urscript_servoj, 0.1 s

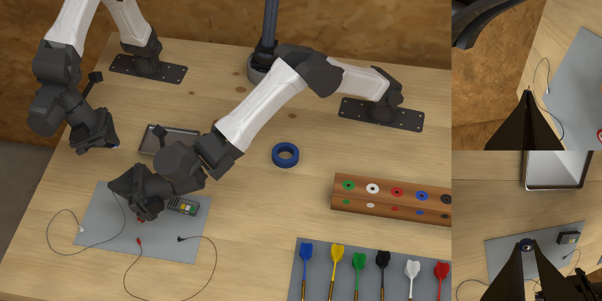R joints -1 19 90 68 63 -21, 386 -243 93, 4 45 -89, -36 84 41, 17. L joints 38 52 69 -6 61 76, 495 -194 94, 31 -87 -38, -11 36 -93, 3. Camera 1205 297 1172, -61 -21 -76, -29 96 -3
servoj([-0.0175, 0.3376, 1.5794, 1.1917, 1.1015, -0.3740]) # right
rq_move(198) # right
servoj([0.6642, 0.9144, 1.2000, -0.0979, 1.0560, 1.3242]) # left
rq_move(246) # left

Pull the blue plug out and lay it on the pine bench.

rq_move(232) # right
servoj([0.6649, 0.9142, 1.2000, -0.0969, 1.0591, 1.3241]) # left
rq_move(255) # left
